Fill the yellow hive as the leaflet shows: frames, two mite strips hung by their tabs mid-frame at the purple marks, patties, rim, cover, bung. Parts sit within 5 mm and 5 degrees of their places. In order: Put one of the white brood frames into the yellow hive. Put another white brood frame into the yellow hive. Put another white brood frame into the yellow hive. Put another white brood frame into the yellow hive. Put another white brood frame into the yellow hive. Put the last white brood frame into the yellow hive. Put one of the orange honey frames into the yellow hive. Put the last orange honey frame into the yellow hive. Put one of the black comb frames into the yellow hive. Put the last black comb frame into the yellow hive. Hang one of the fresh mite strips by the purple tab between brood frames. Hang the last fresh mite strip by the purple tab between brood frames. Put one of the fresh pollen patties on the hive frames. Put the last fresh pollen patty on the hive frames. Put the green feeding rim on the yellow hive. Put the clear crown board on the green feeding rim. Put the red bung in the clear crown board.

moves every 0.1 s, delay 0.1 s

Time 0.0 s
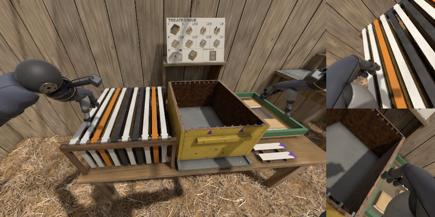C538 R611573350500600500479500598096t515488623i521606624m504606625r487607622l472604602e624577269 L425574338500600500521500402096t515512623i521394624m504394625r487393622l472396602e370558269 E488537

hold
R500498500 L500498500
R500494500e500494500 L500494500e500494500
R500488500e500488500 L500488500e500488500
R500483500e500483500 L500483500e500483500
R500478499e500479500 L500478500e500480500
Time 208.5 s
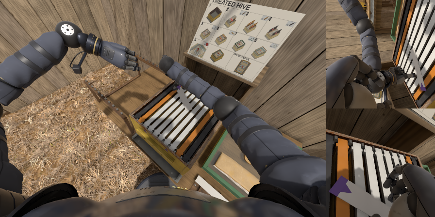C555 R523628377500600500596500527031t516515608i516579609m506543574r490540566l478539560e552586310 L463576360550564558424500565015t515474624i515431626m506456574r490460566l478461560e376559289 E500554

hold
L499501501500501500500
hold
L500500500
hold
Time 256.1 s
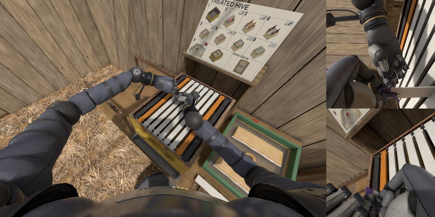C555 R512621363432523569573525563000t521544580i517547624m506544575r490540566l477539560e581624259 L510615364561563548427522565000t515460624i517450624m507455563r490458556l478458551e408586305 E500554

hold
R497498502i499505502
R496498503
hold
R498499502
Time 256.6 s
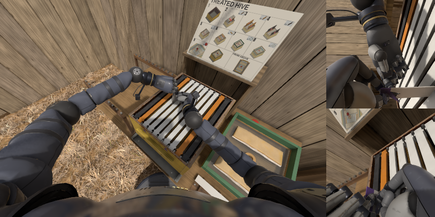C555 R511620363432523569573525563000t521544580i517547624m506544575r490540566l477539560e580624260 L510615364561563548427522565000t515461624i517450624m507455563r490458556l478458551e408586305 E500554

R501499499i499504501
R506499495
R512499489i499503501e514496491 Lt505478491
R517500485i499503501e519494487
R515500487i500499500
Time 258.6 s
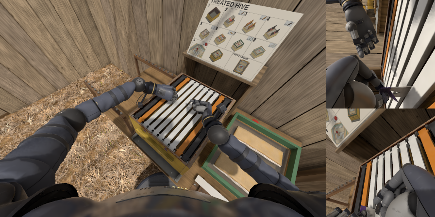C555 R531618345431523569573525564000t521544580i517548624m506544575r490540566l477539560e600616240 L511629363560563549425522563000t515459624i517449625m507455563r490458556l478458551e411593302 E500554

L500500500
hold
hold
R500500500 L499503500
L499506500500499500500
L500508500
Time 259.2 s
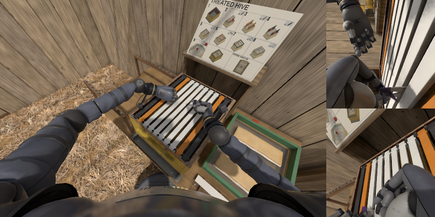C555 R532618345432523569573525564000t521544580i517548624m506544575r490540566l477539560e600616239 L511631363560563549425522563000t515459624i517449625m507455563r490458556l478458551e411594301 E500554

L500508499
L500507499
L500506500
L500505500
L500505500t506481492
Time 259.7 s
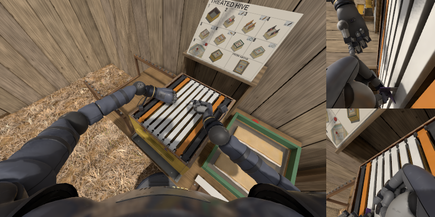C555 R532618345432523569573525564000t521544580i517548624m506544575r490540566l477539560e600616239 L511634363559563549425522562000t515459623i517448625m507455563r490458556l478458551e412596300 E500554

hold
hold
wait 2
Lt503490496i502510496
Lt501500500i500501500
Lt500501500i500499500
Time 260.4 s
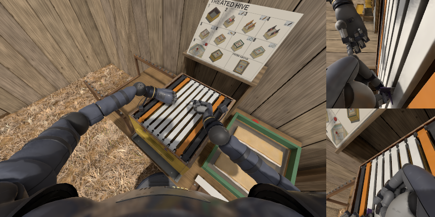C555 R532618345432523569573525564000t521544580i517548624m506544575r490540566l477539560e600616239 L511635363559563549425522562000t515459624i517448625m507455563r490458556l478458551e412596300 E500554

Lt500502500i499498500
Lt500503500i499497500
Lt501507500i499493500m500500502r500501502l500501501
Li499493500m500503504r500503503l501503503
Lm500500505r500501506l500501504
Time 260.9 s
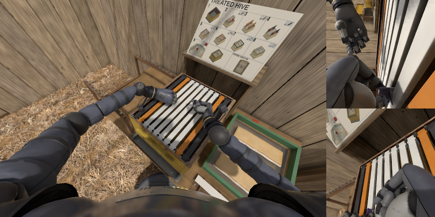C555 R532618345432523569573525564000t521544580i517548624m506544575r490540566l477539560e600616239 L511635363559563549425522562000t515464624i516444625m507455563r490458556l478458551e412596300 E500554

Lm500502505r500501504l500501503
Li500499500m500500507r500500503l501501505
L500496500t500501501r500500502
L499490500r500500502l501500504e495492504
L499480500r500500502l500500502
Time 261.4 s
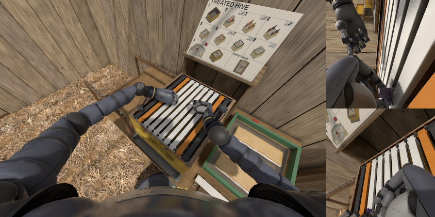C555 R532618345432523569573525564000t521544580i517548624m506544575r490540566l477539560e600616239 L511635363559563549425522562006t515468624i516438625m507457573r490460563l479461558e412596300 E500554

L500470501m499500501r500500502
L500469500r500500502
L500476500
L500486500
L500494500
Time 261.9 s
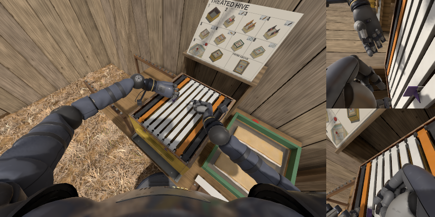C555 R532618345431523569573525564000t521544580i517548624m506544575r490540566l477539560e600616239 L511622363559563550425522562006t515469625i516438625m506457574r490460566l479461560e408589303 E500554

hold
hold
hold
B498500495
B492500482
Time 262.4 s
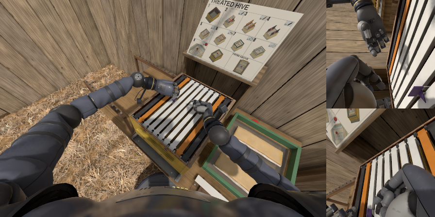C555 R532618345432523569573525564000t521544580i517548624m506544575r490540566l477539560e600616239 L511620363559563549425522562006t515469625i516438625m506457574r490460566l479461560e408589303 E500554

B484500464
R502499497 B477501448
L503498497 B473502437
R502499498 B471502433
B473502438
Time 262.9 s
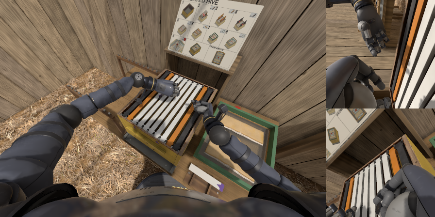C555 R532618345432523569573525564000t521544580i517548624m506544575r490540566l477539560e599616243 L511620363560563549425522562006t515469625i516438625m506457574r490460566l479461560e406589303 E500554

B477501448
R498500501 B484501464
L498501501 B492501482
R498501502
L497501502
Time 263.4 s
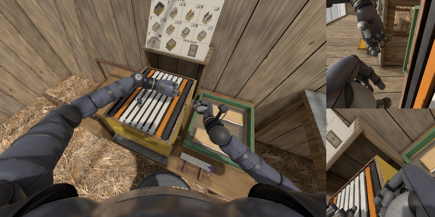C555 R532618345431522569573525564000t521544580i517548624m506544575r490540566l477539560e600616240 L511620363559563550425522562006t515469625i516438625m506457574r490460566l479461560e408589304 E500554

L498500501
hold
hold
R500500500
hold
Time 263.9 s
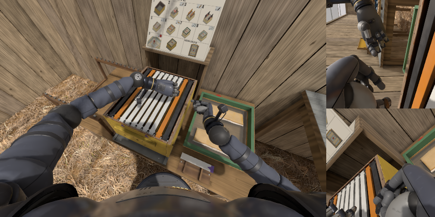C555 R532618345431523569573525564000t521544580i517548624m506544575r490540566l477539560e600616239 L510620363559563550425522562006t515469625i516438625m506457574r490460566l479461560e408589303 E500554

hold
hold
Ri500497500 B500500500
Rt500501505i500503501
Rt498495524i498521504
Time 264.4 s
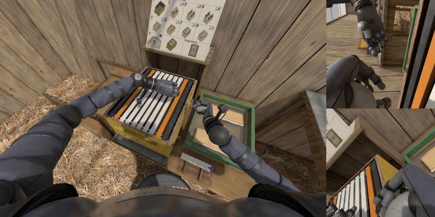C555 R532618345432523569573525564000t521544581i517548625m506544575r490540566l477539560e600616239 L511620363559563549425522562006t515469625i516438625m506457574r490460566l479461560e408589303 E500554

Rt496473541i497543503l501500500
Rt495449535i498546500
Rt497454517i500538495
Rt498470501
hold
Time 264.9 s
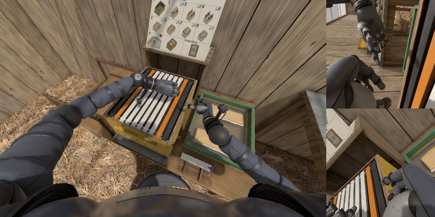C555 R532618345432523569573525564060t516495625i515597626m506544575r490540566l478539560e600616239 L511620363559563549425522562006t515469625i516438625m506457574r490460566l479461560e408589303 E500554

Ri500507498
hold
hold
hold
R500500500499500500500t500506502i500498501 L498499501498499499500
R501500499498499500500t500515502i500489502 L496498502495498499500
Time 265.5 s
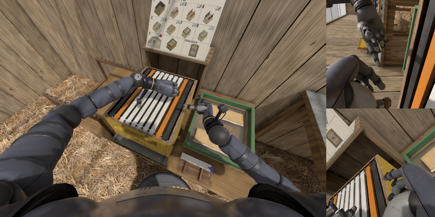C555 R532618345432523569573525564072t515488623i515606624m506544575r490540566l478539560e600616239 L511620363559563549425522562006t515469625i516438625m506457574r490460566l479461560e408589303 E500554

R503500498497498500500t500515501i500489502 L492498503491497498500
R504499498495498499500i500487500 L490496504487496497500
R504499498494497499500t500507499i500490499 L487496506484494496500
R503499498493497500500t500511500i500490500 L486495507483494496500
R505500498493497499500t500513500i500488500 L486496506483494496500
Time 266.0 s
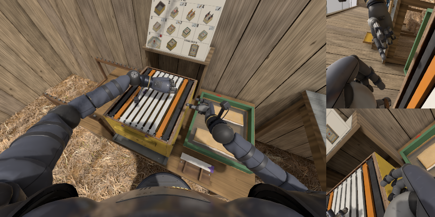C555 R533618344429528565571530564045t515505625i515588625m506544575r490540566l478539560e604613241 L506619365559569541422536551006t515469625i516438625m506457574r490460566l479461560e407589302 E500554

R505500498493497499500t500511500i500487500 L486495506483494495500
R504500497493497500500t500509500i500488500 L486496506482493496500e495496500
R504499497493497500500t500509500i500488500 L485495507482493496500e495495500
R504499498493497499500t500509500i500493500 L485495507483494496500e496497500
R505500498493497499500t500505500i500494500 L485496506483494495500e497499499
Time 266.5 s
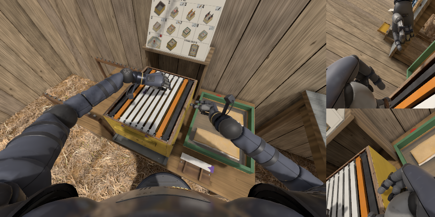C555 R535618342426536557568537563019t515522625i515570626m506543575r490540566l478539560e611606245 L498616367561575524421556526006t515469625i516438625m506457574r490460566l479461560e405588302 E500554

R505500497494497499500t500504500 L486496506482494495500e496498499
R505500497494497499500t500502499i500497499l501500499 L486496506482494496500
R504500498493496499500t501508498i501492498m500500497r500501498l501501498 L486496506483494496500
R504500498493497500500t500502499i500498499m500500499r500501500l501500500 L485496507483493496500e499505496
R505502496493497500500t500504499i500496499m500500499r500500499l500500499 L485497506482493496500
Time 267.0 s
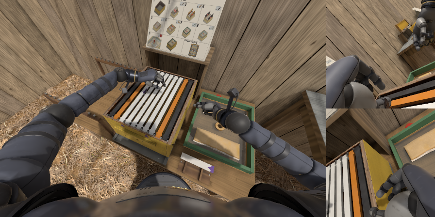C555 R538618341424544548565544562007t515530624i516561625m506543574r490540565l479539559e616599249 L491614370566575507425566498006t515469625i516438625m506457574r490460566l479461560e403587302 E500554

R507504493492498500500t500503499i500497499m500500497r500500497l500500497 L487497505483494496500
R508507490492499501500r500500497l501500497 L488498505483494496500e501506497
R509510487492500502500t500502500i500498500m500500497r500500497l501501497 L490499505482494496500
R511515483491501502500t499496502i499506502m500499503r500500502l500500502 L492500504482494496500
R513519480490502503500r500499503l500500502e513479487 L492500504483494496500e499507496
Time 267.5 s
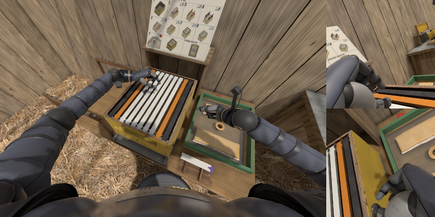C555 R541622336422549539562554557000t516535623i516557623m506543570r490540562l479539556e621592248 L484613372572569491432566467006t515469625i516438625m506457574r490460566l479461560e403590300 E500554

R515522476490503504500m500500502r500500502l500499502 L493501503483493496500
R517525472490504505500m500501502r500500502l500500502 L495502502483493496500
R519529468489505505500t500499500 L497502501483494495500
R520533466489506506500 L498504500483494495500e501508495
R521535464489507506500 L499504501483494496500e501508494
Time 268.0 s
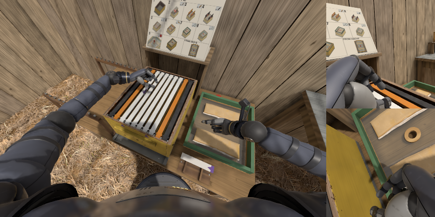C555 R550634322421550535561568541007t515531624i516563625m506543574r490540566l479539559e628579239 L481613373579558479443556440006t515469625i516438625m506457574r490460566l479461560e402592298 E500554

R521536463488507506500 L500504501483494496500e498505495
R521535463488507506500 L500504501483494496500
R522535463488507506500 L499504501483494496500
R522536463488507506500 L499504500483494496500
R521536463488507506500 L500504499483493496500e498508493
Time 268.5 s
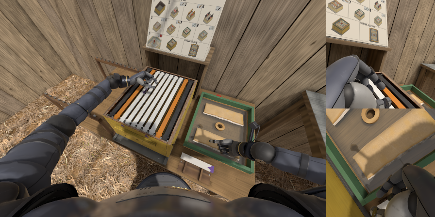C555 R561653303420548535556581517008t515530624i515563625m506543574r490540566l479539560e632565235 L481615374586543472455537419006t515469625i516438625m506457574r490460566l479461560e401595296 E500554

R521536462488507506500 L500504500483494496500
R521535463489507506500 L500504500484494496500
R519533467490506506500 L499504500485494497500
R517531470490506505500 L499504499487495497500
R514532475492505504500 L499502500489496497500
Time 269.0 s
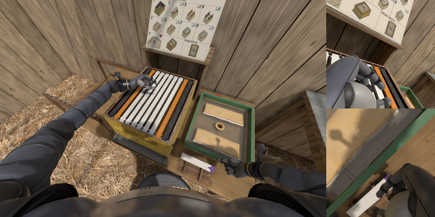C555 R572673283419546536547588493008t515530624i515563625m506543574r490540566l479539560e632565233 L481617374592528471467512406006t515469625i516438625m506457574r490460566l479461560e399597292 E500554

R511536481494503503500 L500502500491497498500
R507534489496502502500 L500502500494498499500
R503525494
R501514497
R501506499
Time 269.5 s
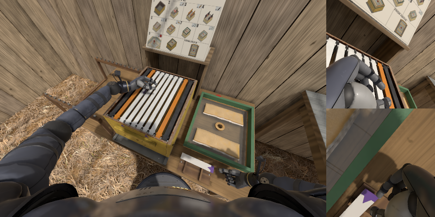C555 R577689275418545536541589482008t515530624i515563625m506543574r490540566l479539560e629575232 L481617374594521472472500404006t515469625i516438625m506457574r490460566l479461560e398597291 E500554

hold
hold
hold
R499506501
R497512503
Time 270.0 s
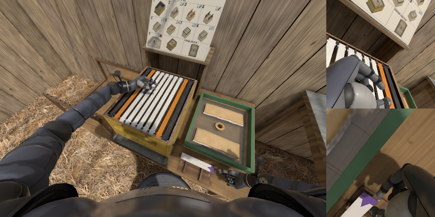C555 R577691274419545536541589482008t515530624i515563625m506543574r490540566l479539560e628577231 L481617374594521472472500404006t515469625i516438625m506457574r490460566l479461560e398597292 E500554

R493514505
R490512506
R489509506e496511505
R489506505
R491504505
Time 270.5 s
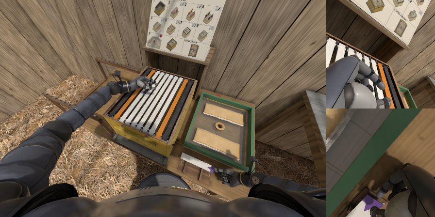C555 R573697277418545536541589482008t515530624i515563625m506543574r490540566l479539560e626584232 L481617374594521472472500404006t515469625i516438625m506457574r490460566l479461560e398597292 E500554

R493502503
R496501502
hold
hold
Rt500505500i500496500
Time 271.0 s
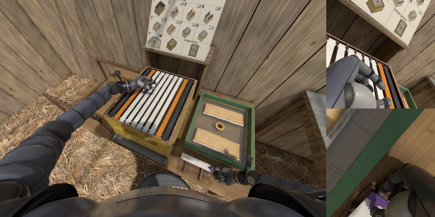C555 R570698278419545536541589482008t515530624i515563625m506544574r490540566l479539560e625586232 L481617374594521472472500404006t515469625i516438625m506457574r490460566l479461560e398597292 E500554

Ri500495500
Rt500505500i500495500
Rt500505500i501495500
Rt500505500i501495500
Rt500505500i501494500
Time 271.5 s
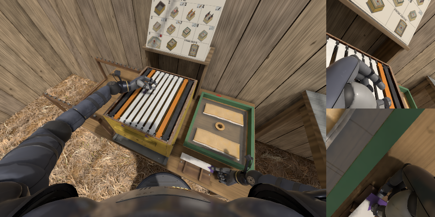C555 R570698278419545536541589482000t515537625i516556626m506544574r490540566l479539560e625586232 L481617374594521472472500404006t515469625i516438625m506457574r490460566l479461560e398597292 E500554

Rt500505500i500495500
Rt501504498i501495498
Rt501513495i502487495m500500497r500500498l500500498
Rt502520491i503481491r500500497l501500497
Rt502521491i504480490m500500497r500500497
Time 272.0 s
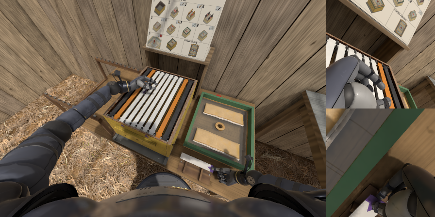C555 R570698278419545536541589482000t515540624i517553626m506544573r490540565l479539559e625586232 L481617374594521472472500404006t515469625i516438625m506457574r490460566l479461560e398597292 E500554

Ri502480490m500500497r500500497l501501497
Rm500500497r500500497e501498505
Ri503480491m500500497r500500497l500500498
Rt503519492m500500497r500500497l500500498e502497508
R500498499
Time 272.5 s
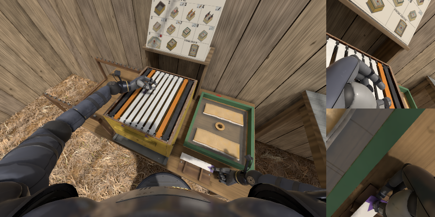C555 R570698278418545536541589482000t514542624i517552625m506544568r490540560l479540554e625586233 L481617374594521472472500404006t515469625i516438625m506457574r490460566l479461560e398597292 E500554

R500492500t504519492m500500497r500501497l500501498
R500486499
R501479500m500500497l500501498
R500469501m500501498r499501499
R500458500
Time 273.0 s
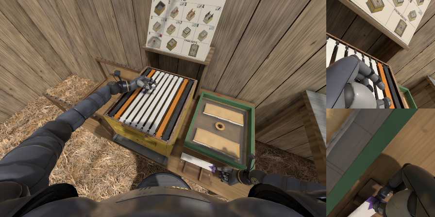C555 R570691278419545536542589482000t514541624i517552625m506544564r490541557l478541551e627581234 L481617374594521472472500404006t515469625i516438625m506457574r490460566l479461560e398597292 E500554

R500450502500499500500
R499447506501497500500r500502499l500501500
R498447513504494499500
R499448520506490498500
R500452526507487497500
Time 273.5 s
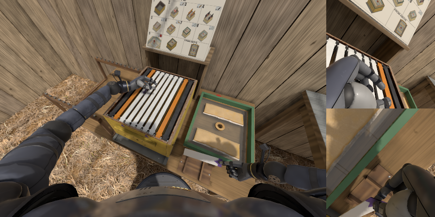C555 R570664282417546533544589487000t514541624i517551625m506545563r490543556l478542551e633557238 L481617374594521472472500404006t515469625i516438625m506457574r490460566l479461560e398597292 E500554

R500456530508485496500t505520491e499467506
R499459532509484496500e498474504
R499461533509484496500
R500462532508484496500
R500461533509483496500
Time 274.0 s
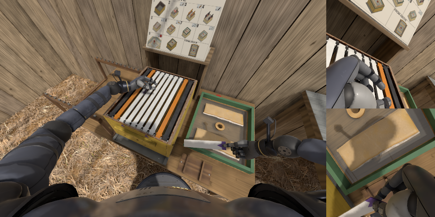C555 R570641298414549516551585514000t514541624i517551625m506545563r490543556l478542551e632540242 L481617374594521472472500404006t515469625i516438625m506457574r490460566l479461560e398597292 E500554

R500460533509483496500
R500460533509484496500
R499460533509484496500
R499461533509484496500
R499461533509484496500
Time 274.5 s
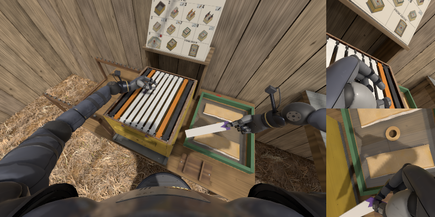C555 R570620315417555498549576543000t514541624i517551625m506545563r490543556l478542551e632537241 L481617374594521472472500404006t515469625i516438625m506457574r490460566l479461560e398597292 E500554

R500461533509484496500
R500462532509484496500e495580515
R498464531509484496500e488569529
R494466531509484495500e484546541
R492469529508484495500
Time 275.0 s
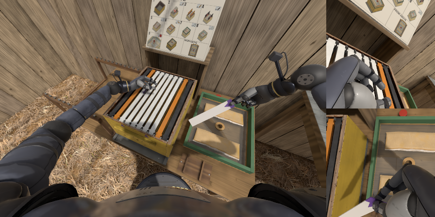C555 R570600332424563484538563568000t514541624i517551625m506545563r490543556l478542551e630568247 L481617374594521472472500404006t515469625i516438625m506457574r490460566l479461560e398597292 E500554

R490471526508484496500
R488473524509484496500e486505538
R487476522509484496500
R486479520509484496500 L500501500
R484482519509484496500 L500501500
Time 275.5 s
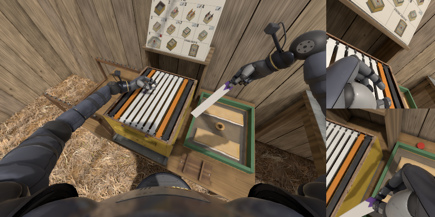C555 R565585345436572473519549585000t514541624i517551625m506545563r490543556l478542551e622576269 L481617374594521472472500404006t515469625i516438625m506457574r490460566l479461560e398597292 E500554

R482484517509484496500
R480487515509484496500 L500501500
R478490513509484496500
R476493512509484496500 L500501499
R474496510509484496500 L500501499
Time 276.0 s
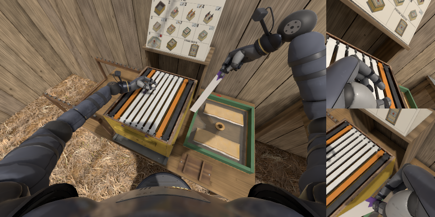C555 R555579353451582469494533594000t514541624i517551625m506545563r490543556l478542551e613576284 L481618374594521472472500404006t515469625i516438625m506457574r490460566l479461560e398598292 E500554

R473498508509484497500 L500502500
R472500507508484497500t506521491i504482491
R471501506508484496500 L500501500
R470502505509484496500 L500501500
R470501506509484497500 L500502500
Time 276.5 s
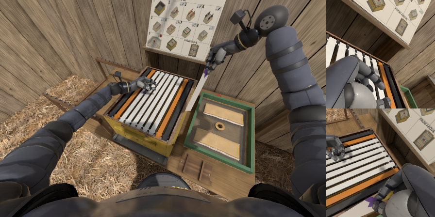C555 R540579357467589469467520592000t515541624i517551625m506545563r490543556l478542551e604576294 L481618374594521472472500404006t515469625i516438625m506457574r490460566l479461560e399598291 E500554

R470501505509484497500
R470502505509484497500 L500502500
R470502505509484496500
R471502505509484496500 L500501499
R471502505509484497500 L500501499
